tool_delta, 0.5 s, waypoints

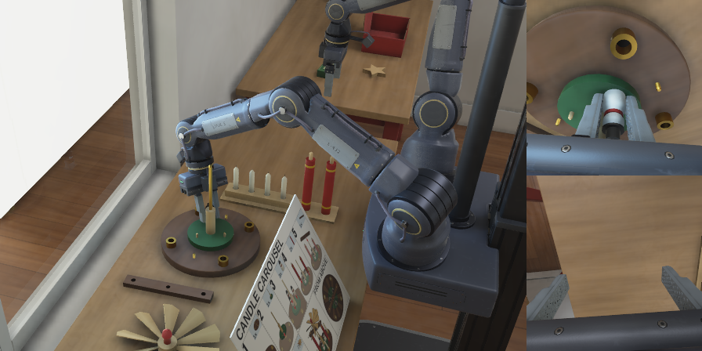R 234 860 1701, 0 100 0, -29 0 -96, 110. L -91 1055 1325, 18 94 -28, 85 0 53, 26. Base. Camera 1873, 2 57 82, 100 -4 0

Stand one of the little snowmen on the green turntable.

R500501500500500500500 L500500500500500500478 B500500500
